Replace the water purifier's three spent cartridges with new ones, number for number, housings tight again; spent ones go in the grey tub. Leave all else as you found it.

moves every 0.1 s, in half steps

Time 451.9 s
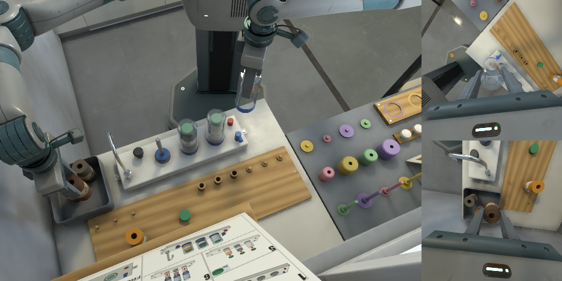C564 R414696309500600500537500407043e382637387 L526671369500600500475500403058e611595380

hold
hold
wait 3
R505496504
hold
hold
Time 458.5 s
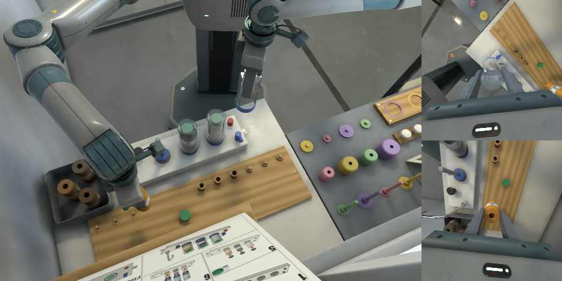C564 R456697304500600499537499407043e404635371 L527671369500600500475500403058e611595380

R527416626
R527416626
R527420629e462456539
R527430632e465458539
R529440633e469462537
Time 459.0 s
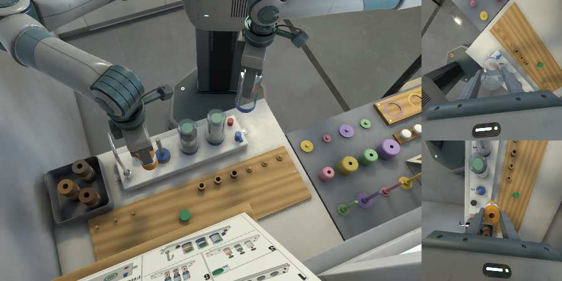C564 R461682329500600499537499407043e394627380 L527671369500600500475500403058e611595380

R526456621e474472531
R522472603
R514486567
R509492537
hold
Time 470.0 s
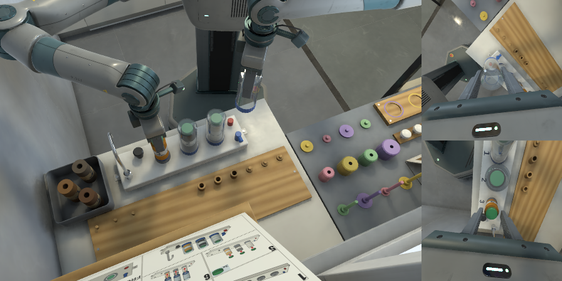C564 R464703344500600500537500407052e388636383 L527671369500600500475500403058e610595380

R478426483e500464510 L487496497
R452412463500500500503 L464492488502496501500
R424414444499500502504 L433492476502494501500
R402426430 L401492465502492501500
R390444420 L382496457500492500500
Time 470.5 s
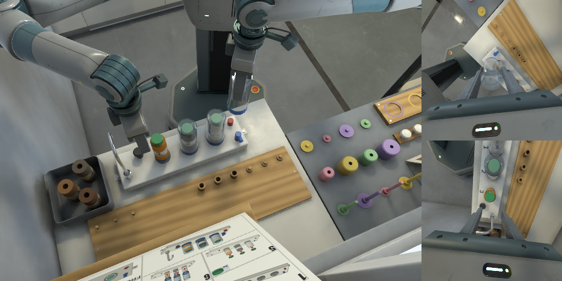C564 R454688337500600500537500407056e385630386 L519670366500600501477501403058e602595377

R383462416 L373496453497490500500
R382474414 L371498451497490500500
R380482413e496506502 L373498453499490502500
R380486413499498502500e505504494 L373498453499490502500
R380490410e514502485 L373498453499490502500
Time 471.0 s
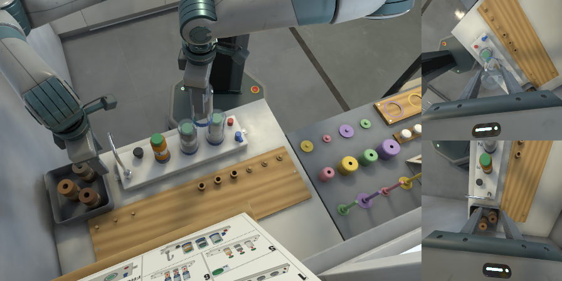C564 R431683319501600500537500407056e383631388 L493670356500600501484501401058e576596372

R389492418e520500480 L373500453496490502500
R402492430 L373502453496490502500
R429494451 L384504457497490500500
R459494471 L402508463499490502500
L429508474
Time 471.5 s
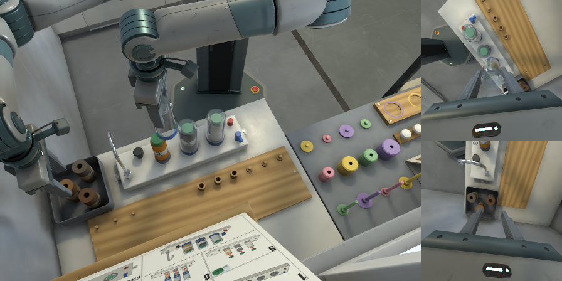C564 R413682306501600500538500407056e386630385 L469670347501600501490501400058e550601372

hold
hold
hold
hold
hold
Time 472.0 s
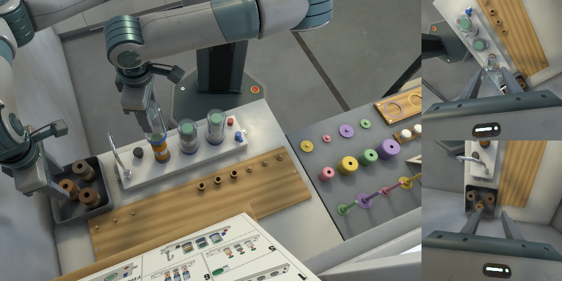C564 R412682305500600500538500407056e386630385 L464671345500600500492500400058e545603373

hold
L500516500
L500534500498500499500
L500552500
L502558501
L503568502
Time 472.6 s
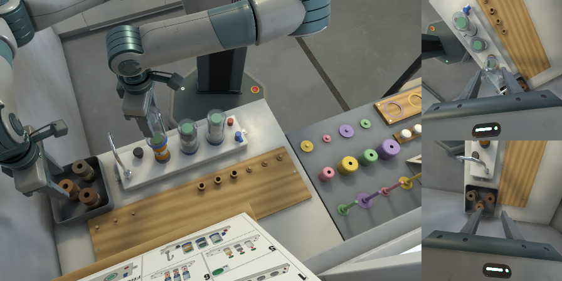C564 R412682305500600500538500407056e386630385 L464678344500600500492500400058e545606371

L503576502
L503594502499500502500
L502606504
L502604504
L502590504
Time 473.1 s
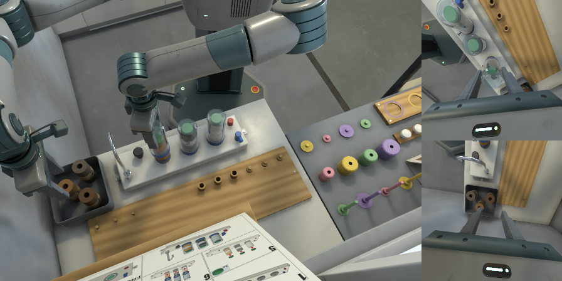C564 R412682305500600500538500407056e386630385 L464697344500600500492500400058e545614367

L503558502
L503530502
hold
hold
hold
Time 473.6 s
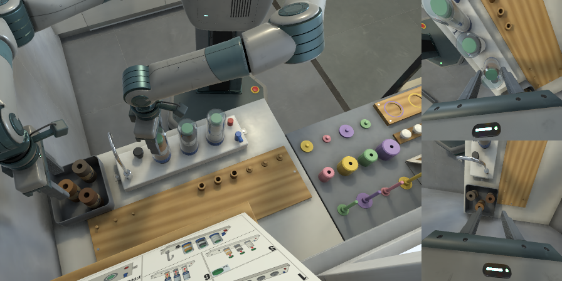C564 R412682305500600500538500407056e386630385 L464704344500600499492499400058e545618366

hold
L502504501
L502510501
L502518501
L503518502500508500500
L502514501500544500500
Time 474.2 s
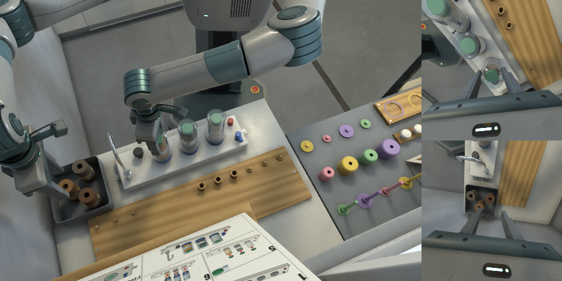C564 R412682305500600500538500407056e386630385 L464707344500600500490500400058e544620365

L502506501499586502500
L500506500500620500500
L500506500500636500500
L500506500500642500500
L500506500500646500500
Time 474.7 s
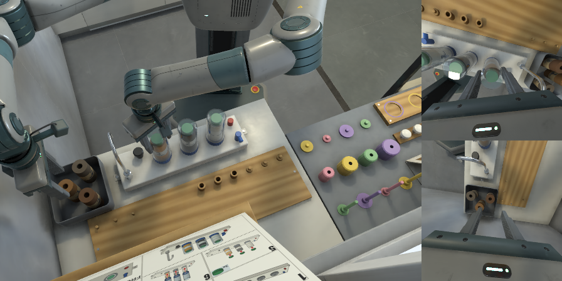C564 R413682305500600500538500407056e386630385 L464707344500600500422500438058e546624363

L500504500500646500500
L500504500500646500500
L500504500500646500500
L500504500500646500500
L500504500500646500500
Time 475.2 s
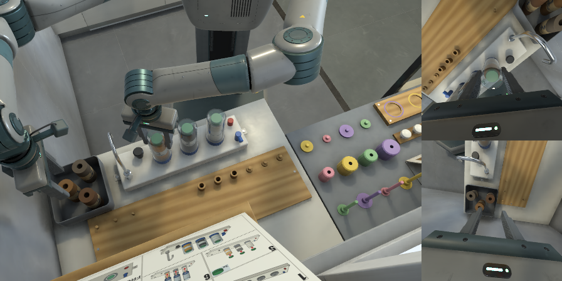C564 R412682305500600500538500407056e386630385 L464707344500600500405500531058e547630361

L500504500500646500500
L500504500500646500500
L500504500500646500500
L500504500500646500500
L500504500500646500500
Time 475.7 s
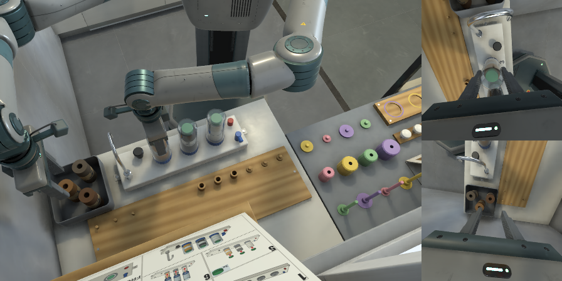C564 R412682305500600500538500407056e386630385 L464707344500600500472500596058e548635360

L500502500500646500500
L500502500500646500500
L500502500500646500500
L500502500500646500500
L500502500500646500500
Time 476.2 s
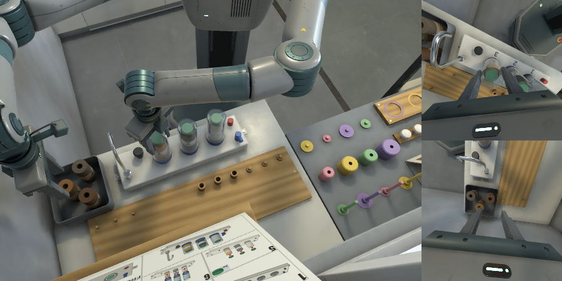C564 R412682305500600500538500407056e386630385 L464707344500600500565500576058e548638360

L500502500500646500500
L500502500500646500500
L500502500500646500500
L500502500500646500500
L500502500500646500500
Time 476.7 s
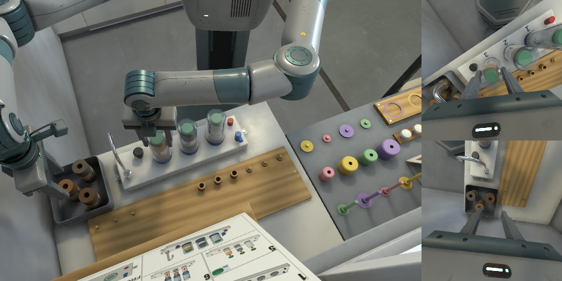C564 R412682305500600500538500407056e386630385 L464708344500600500599500489058e548641359

L500502500500646500500
L500500500500646500500
L500500500500646500500
L500500500500638500500
L500500500500602500500
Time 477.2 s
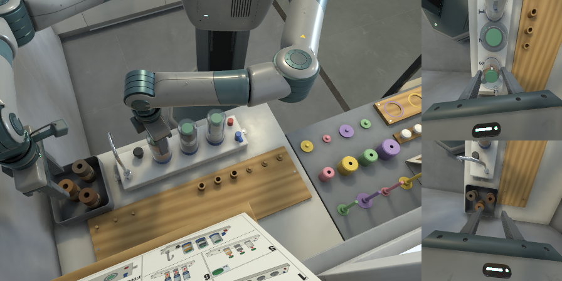C564 R412682305500600500538500407056e386630385 L464708344500600500548500412058e548643359

L500500500500560500500
hold
hold
hold
hold
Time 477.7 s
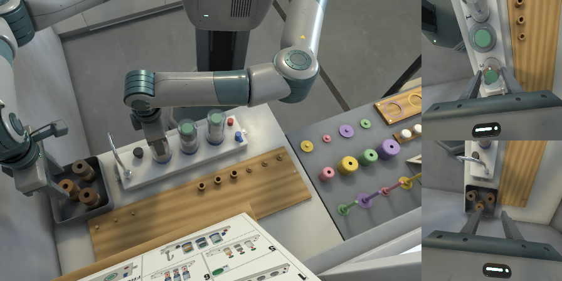C564 R412682305500600500538500407056e386630385 L464708344500600500532500405058e548644359

L500500500500454500510
L502500501500408500500
L502500501500368500500
L502498504500354500500
L503498502500348500500
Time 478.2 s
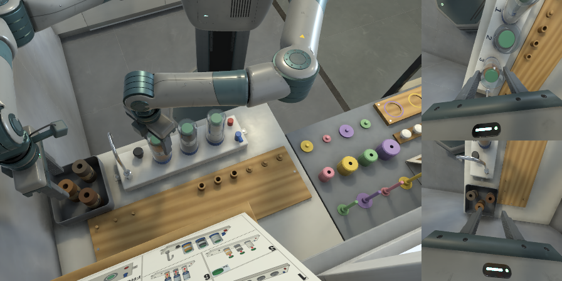C564 R412682305500600500538500407056e386630385 L464708344500600500584500445068e548643359

L502498504500348500500
L503498502500346500500
L502498504500346500500e498484503
R503498502 L502496501500346500500
L503496502500346500500
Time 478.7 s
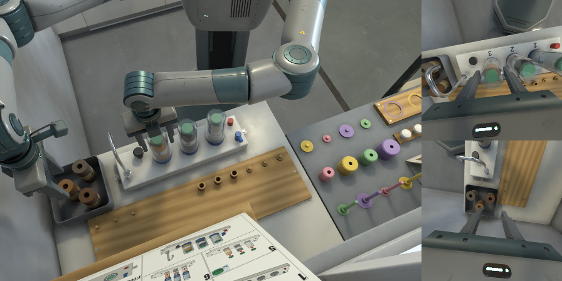C564 R412682305500600500538500407056e386630385 L464708344501600500590499545068e548640359

L502496504500346500500
L503498502499346502500
L502498501499346502500
L502498501500346500500
L500498503500348500500
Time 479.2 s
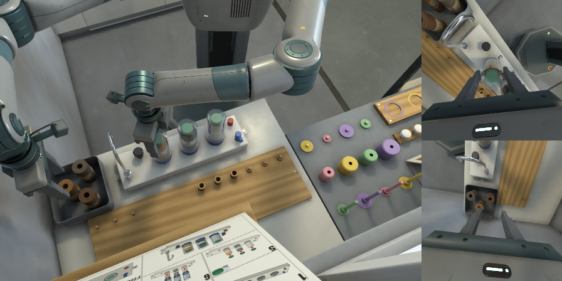C564 R413682305500600500538500407056e386630385 L464708344500600500506500600068e548637360

L500498503500348500500
L502498504500346500500
L503498502500346500500
L503498502500346500500
L503498502500346500500
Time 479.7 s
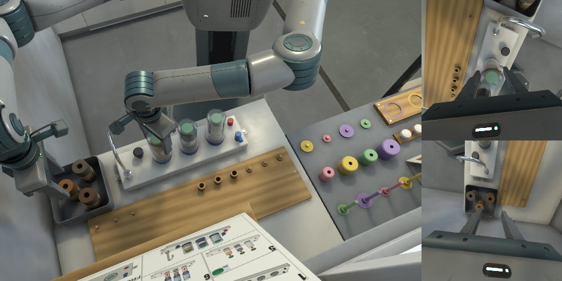C564 R413682305500600500538500407056e386630385 L464708344500600501417500556068e548634361

L502498501498346499500
L500498503500346500500
L500498503500346500500
L503498502500346500500
L503496502500348500500
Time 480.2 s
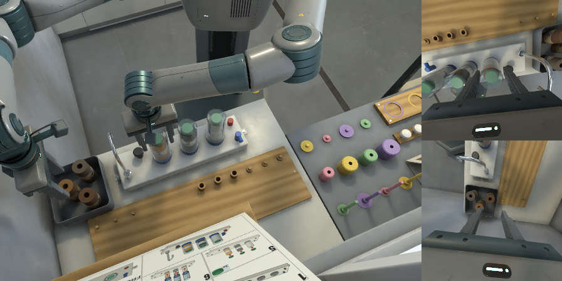C564 R413682305500600500538500407056e386630385 L464708344500600500410500457068e547629362

L503498502500348500500
L500496503500346500500
L502498504500354500500e482468514
L500498503500392500500
L503498502500438500500
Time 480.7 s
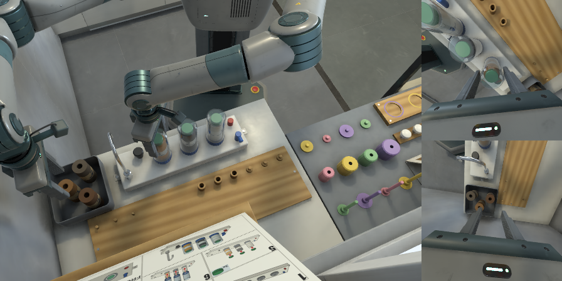C564 R412682305500600500538500407056e386630385 L464708345500600500481500402068e545622364

hold
L504496501500492500478
hold
L502498501
hold
L502498504500508500500
